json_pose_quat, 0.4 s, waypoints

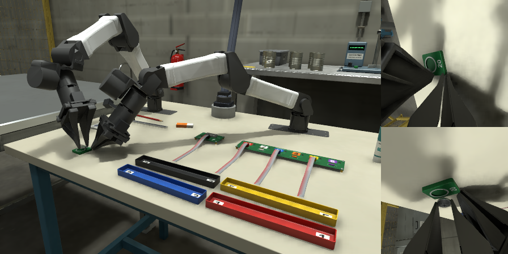R 547 -225 26, 23 58 -78, -93 37 0, 19. L 521 -207 14, 49 -41 -77, -60 48 -64, 4. Camera 1053 342 304, -86 -40 -31, -43 90 1
{"right": {"position": [0.547, -0.225, 0.026], "rotation": [0.274, -0.531, 0.780, 0.185], "gripper": 0.019}, "left": {"position": [0.521, -0.207, 0.014], "rotation": [0.142, -0.406, 0.847, -0.312], "gripper": 0.004}}

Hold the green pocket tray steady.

{"right": {"position": [0.546, -0.235, 0.020], "rotation": [0.275, -0.530, 0.780, 0.186]}, "left": {"position": [0.521, -0.206, 0.014], "rotation": [0.142, -0.406, 0.848, -0.311]}}
